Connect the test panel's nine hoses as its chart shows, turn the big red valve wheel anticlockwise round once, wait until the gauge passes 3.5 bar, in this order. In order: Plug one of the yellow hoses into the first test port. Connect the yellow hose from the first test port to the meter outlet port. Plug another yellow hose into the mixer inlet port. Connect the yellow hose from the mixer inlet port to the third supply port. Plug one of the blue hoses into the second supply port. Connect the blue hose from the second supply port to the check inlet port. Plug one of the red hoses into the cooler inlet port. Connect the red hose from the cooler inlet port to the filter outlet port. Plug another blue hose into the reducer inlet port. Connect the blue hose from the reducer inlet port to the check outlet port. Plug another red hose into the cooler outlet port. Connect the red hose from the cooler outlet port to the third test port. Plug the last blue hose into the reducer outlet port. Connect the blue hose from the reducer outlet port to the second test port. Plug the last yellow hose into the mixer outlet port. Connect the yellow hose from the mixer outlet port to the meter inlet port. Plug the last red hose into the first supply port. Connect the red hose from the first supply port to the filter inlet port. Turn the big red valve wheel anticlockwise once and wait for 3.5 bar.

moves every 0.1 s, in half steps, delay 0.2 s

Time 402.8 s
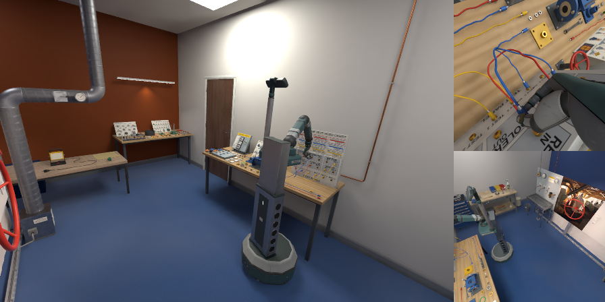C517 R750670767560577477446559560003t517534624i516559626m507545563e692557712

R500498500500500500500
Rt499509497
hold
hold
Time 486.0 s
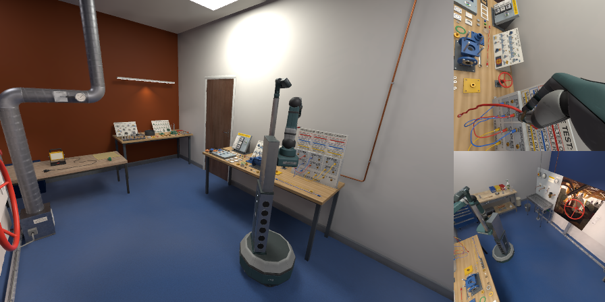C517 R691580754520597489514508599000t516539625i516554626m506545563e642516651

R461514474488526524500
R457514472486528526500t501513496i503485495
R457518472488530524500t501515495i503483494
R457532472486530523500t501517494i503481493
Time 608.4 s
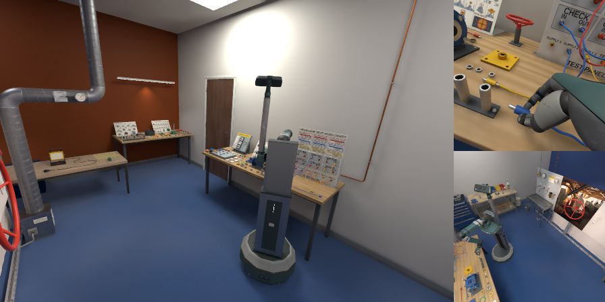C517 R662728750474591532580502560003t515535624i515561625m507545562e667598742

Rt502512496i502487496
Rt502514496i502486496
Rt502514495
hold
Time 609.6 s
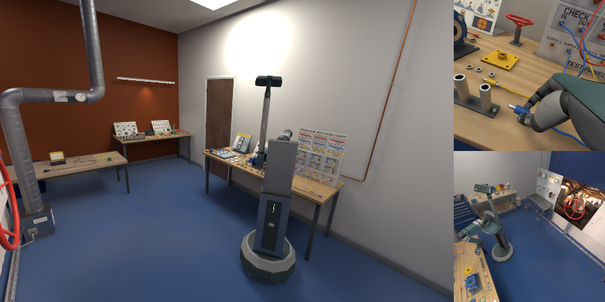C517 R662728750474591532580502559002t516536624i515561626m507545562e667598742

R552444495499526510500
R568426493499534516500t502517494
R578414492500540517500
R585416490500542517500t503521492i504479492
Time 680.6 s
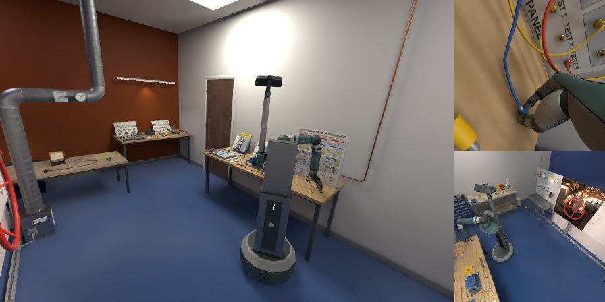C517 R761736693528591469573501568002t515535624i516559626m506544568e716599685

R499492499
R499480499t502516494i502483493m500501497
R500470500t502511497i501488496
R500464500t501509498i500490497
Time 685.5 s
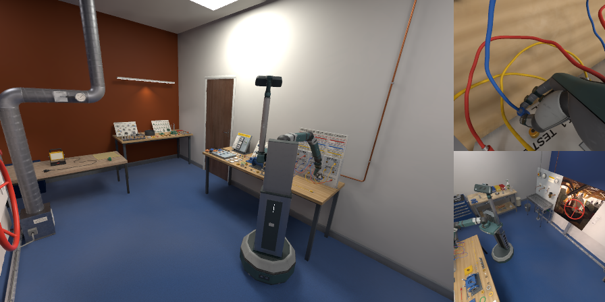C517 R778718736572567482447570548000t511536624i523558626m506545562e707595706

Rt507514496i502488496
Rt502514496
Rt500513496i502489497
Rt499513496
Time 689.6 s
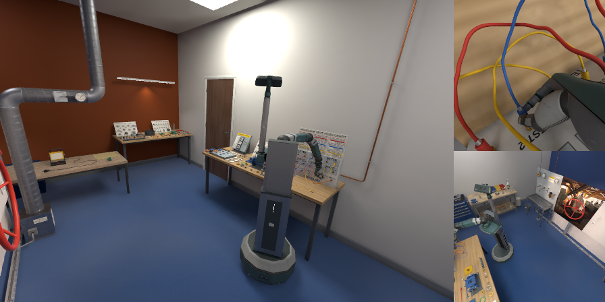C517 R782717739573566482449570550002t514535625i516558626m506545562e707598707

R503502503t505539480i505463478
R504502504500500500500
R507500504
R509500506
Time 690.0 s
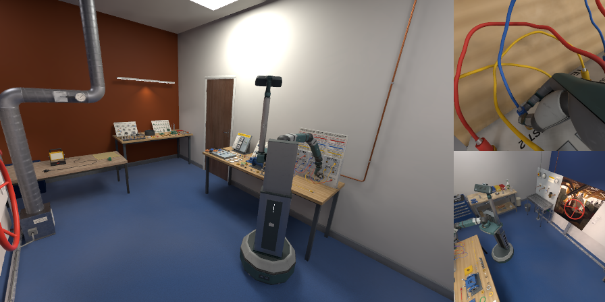C517 R782717739573566482449570550001t514535624i517558626m506545563e707599707

R510500507
R511500508
R510500507
hold
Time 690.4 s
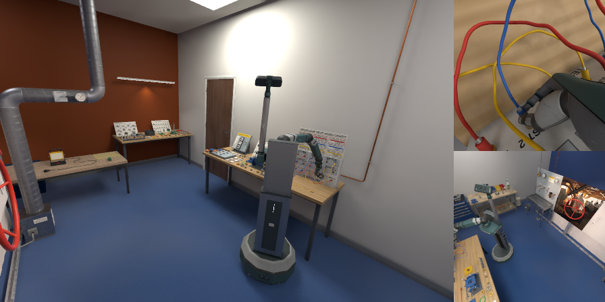C517 R783717740572566482449570550001t513536624i517558626m506545563e707599707

hold
hold
hold
R507500504t502521492i503479491
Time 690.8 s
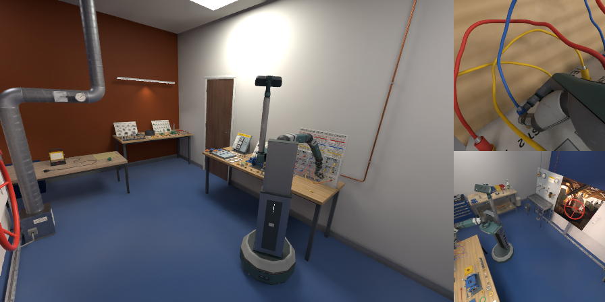C517 R783717740572567481449570550001t514536624i517558626m506545563e707600707

R503500503t500499500i500499500
R500502500501500499500t500498500i500502500
R497504497501500496500t500496500i499504500
R493504493503498494500t500494499i499506499m500500502
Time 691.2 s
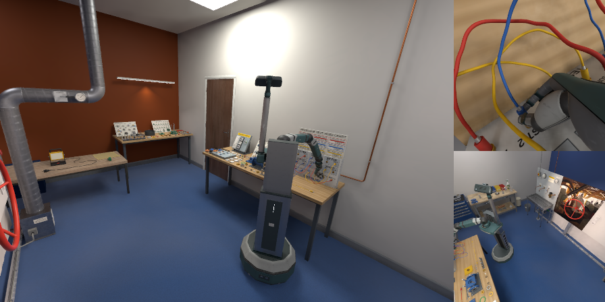C517 R783717740573566482449570551003t514534625i517559627m506545563e707599707

R487506487501498493500i498505499m500500504
R484506485501496493500t501498500i499502499m500499504
R486504486501498493500i499500500m500499507
R490502490501500496500m500500504
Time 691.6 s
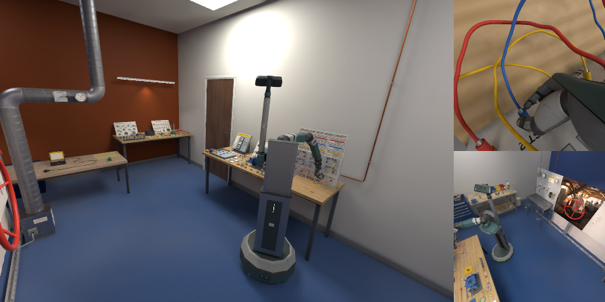C517 R782718739575564483451571551010t514529624i516564626m506545565e707597707

R496502496m500501504
Rt500501500m500500502
Ri500499500m500500502
Rt500505500i500494500m500499503
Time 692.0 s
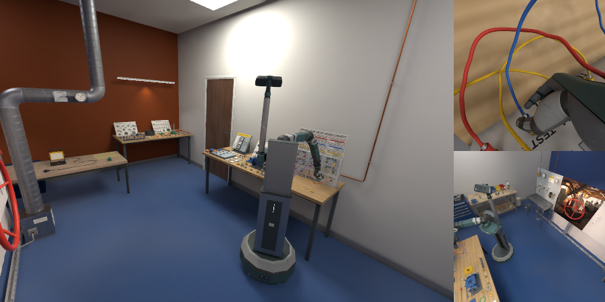C517 R780719736577561485453572551010t515529624i515565626m506544571e707595706

Rt500505500
Rt500505500i500493500
Rt500505500i501493500
Rt500505500i501494500
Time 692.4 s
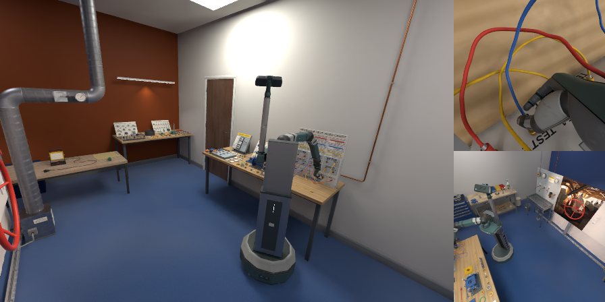C517 R780719736577562485453572551003t515533625i516560626m507543574e707595706

Rt500505500i501493499
Rt500504499
Rt501509497i502489496m500500498
Rt501515495i503484494m500500497
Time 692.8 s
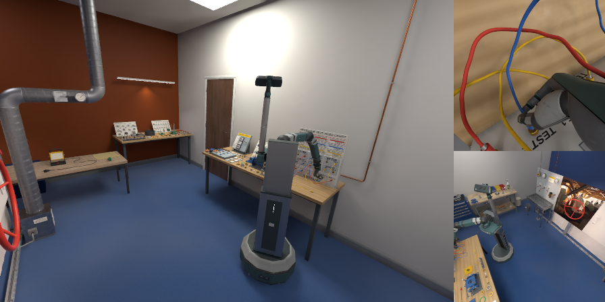C517 R780719736577562485453572551000t515536625i516555626m507543574e707595706

Rt501516495i503483494m500500497
Rm500500497
R501500501m500500497
R506500506m500500497
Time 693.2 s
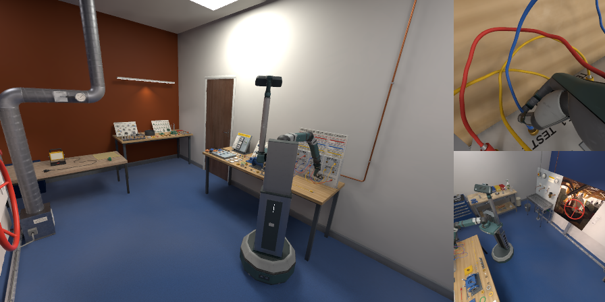C517 R780719737577562485453572551000t515537625i517554626m507543571e707595706

R510500510m500500497
R513496513
R517494514m500500497
R519494515
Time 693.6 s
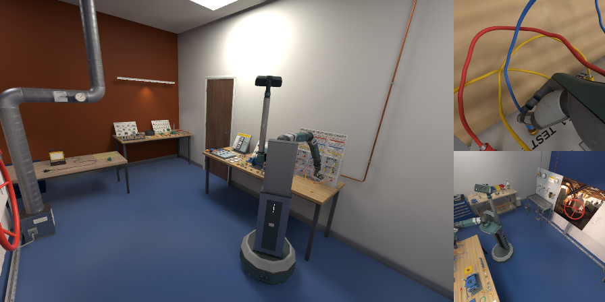C517 R780719737577562485453572551000t517536625i518553626m507543568e707596706

R519494515m500500497
R520494517
R523494517501498496500
R523492517m500501499
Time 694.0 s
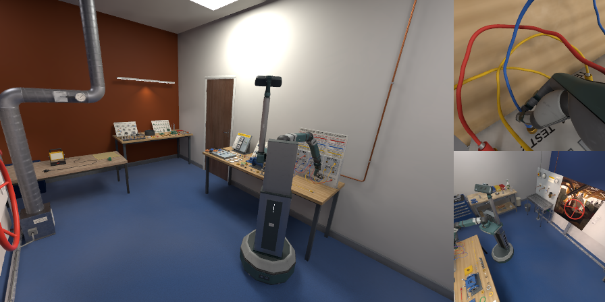C517 R781718738576563484452571551000t519536625i518553626m507543565e707597706

hold
hold
hold
hold
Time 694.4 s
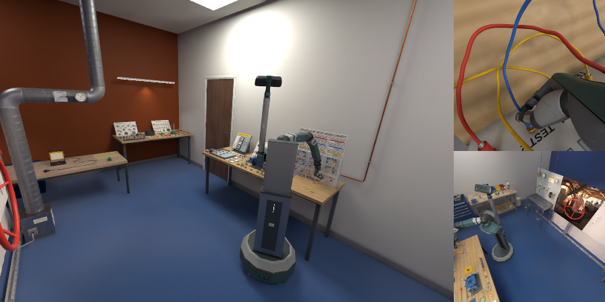C517 R781718738576563484452571551000t520536625i518553626m507544563e707597706

hold
R522492518
R522490518
R520488519
hold
R520496517
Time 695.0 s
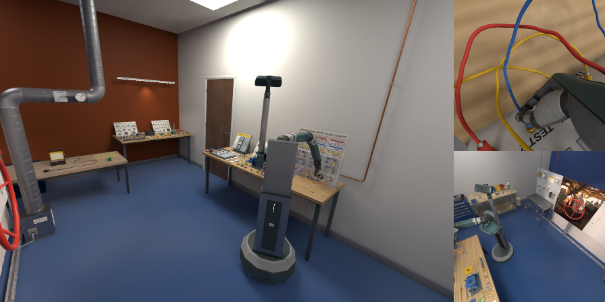C517 R781718738576563485452571551000t520536625i518553626m507544563e707596707

R514500511
R516498510
R519498507
R519496507
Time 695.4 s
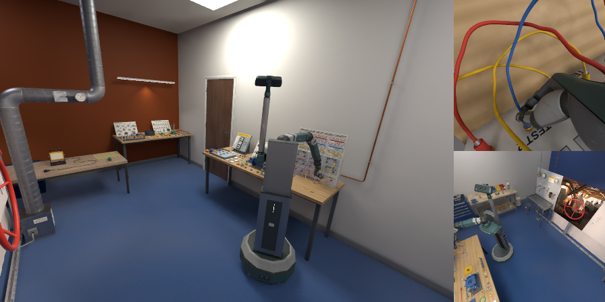C517 R781718739577562485452571551000t520537625i518553626m507544563e707597707

R519494507
R517492508
hold
R516492510
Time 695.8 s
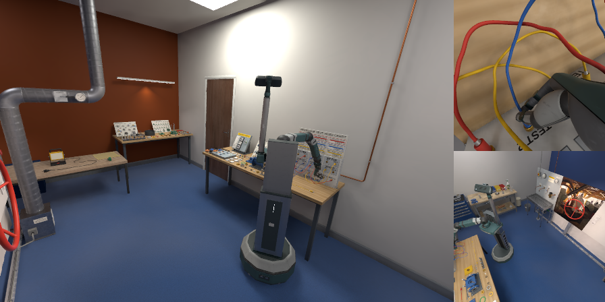C517 R781718739577562485452571551000t520537625i518553626m507544563e707597707

hold
hold
R513494504t497516494m500501500
R508494500t497510496i500490496m500500502
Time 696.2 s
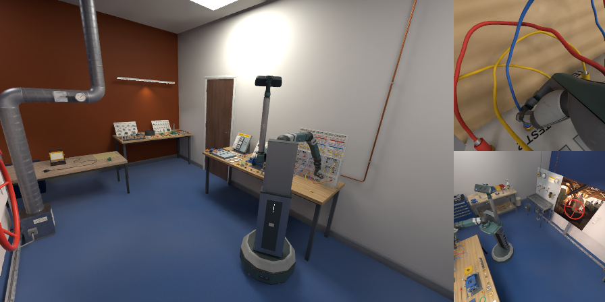C517 R781717739577562485452571551000t519537625i518553626m507544563e707596707

R506494497t496498499i498502499m500500506
R501494496t496490500i497514500m500499510
R497494497t497488500i498512499m500499508
R491494494i499511498m500500502
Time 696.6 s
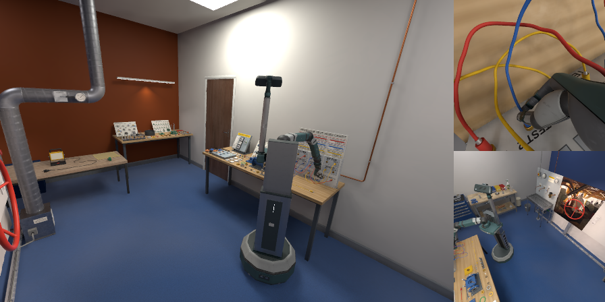C517 R781717739577562485452572551000t518538624i517556627m507544565e707595707

R484494488500502500500t500496500i500504499m500500502
R478492476i500501500
R473484465500506500500
R471478452501508501500
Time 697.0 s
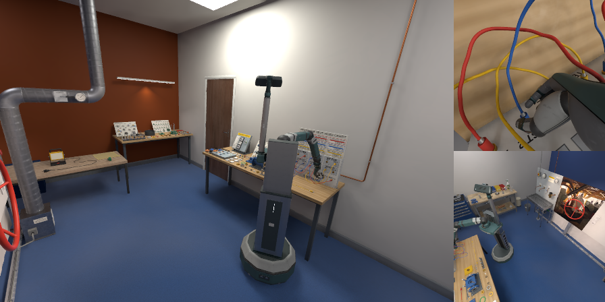C517 R779716737578561485453572552014t515527624i515568625m507544572e707592706

R481466440503514500500i500499500
R492458431504520501500
R494460425506528503500
R490468424509536503500
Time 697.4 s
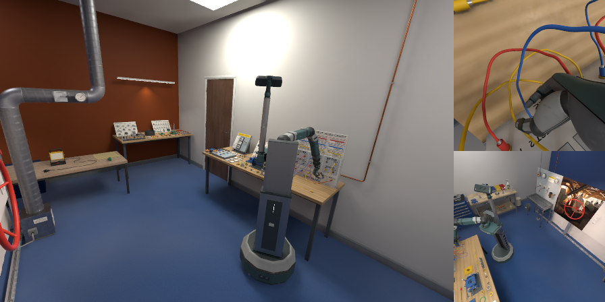C517 R774711727577561481457571556014t515526625i515568625m507544574e707582703

R482484430514542503500
R473498438517546503500
R471506441517546503500
R469506443518546501500
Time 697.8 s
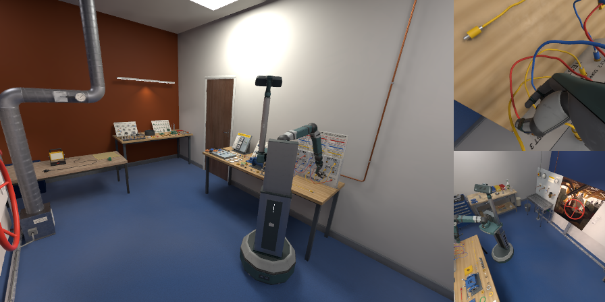C517 R771704711569565467472566570014t515526625i515567625m507544574e707572695

R467506445518548501500
R464508451520548500500
R457512458521546498500
R450516466523546500500
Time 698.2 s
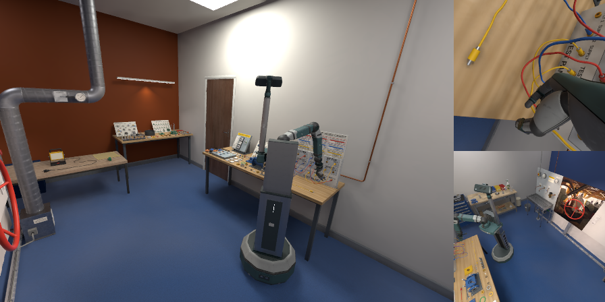C517 R762706697551572453503553585014t515526625i515567625m507544574e708568688

R443520473523544500500
R442520474524544498500
R440520473525544497500
R440522476525542497500
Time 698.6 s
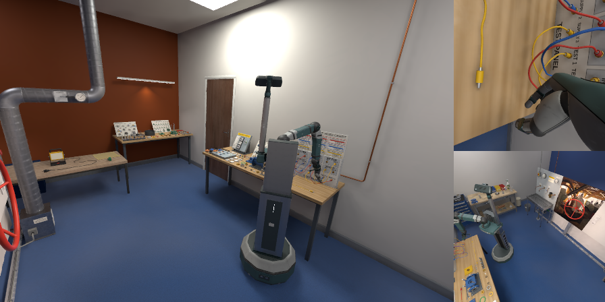C517 R752709691537579451530540587014t515526625i515567625m507544574e709569686

R438532490527540495500
R438540504527534495500
R445546519524524495500
R454548531521516493500
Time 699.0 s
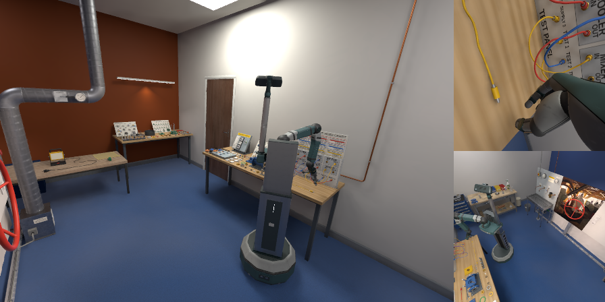C517 R738715687524588458558522578014t515526625i515567625m507544574e711573684

R461544532517510494500
R471536527514506497500
R481524520511504497500
R486514514507502498500
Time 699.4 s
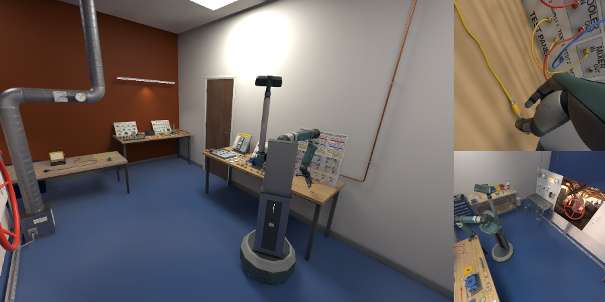C517 R727725692522593470569507572014t515526625i515567625m507544574e713586690

R493508507
R497504503501500499500
hold
R500498500500500500500
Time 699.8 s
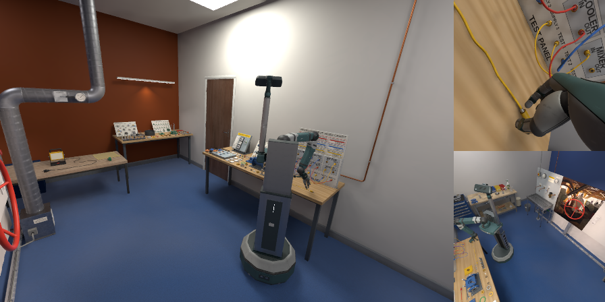C517 R724729695523594474571502570014t515526625i515567625m507544574e713591693

R503500500
R513504498501504501500
R525508497503508503500
R538512492503510503500
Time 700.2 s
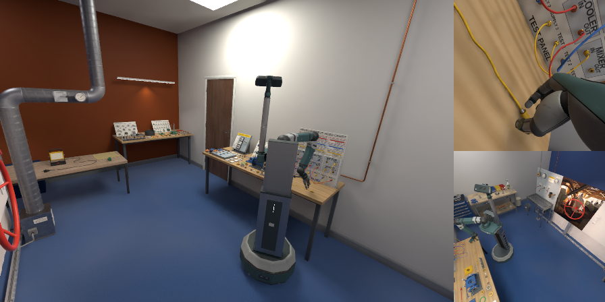C517 R725729696523594474571502570014t515526625i515567625m507544574e713592692

R544518492503510503500
R537522494503508503500
R524524495501506501500
R511522497
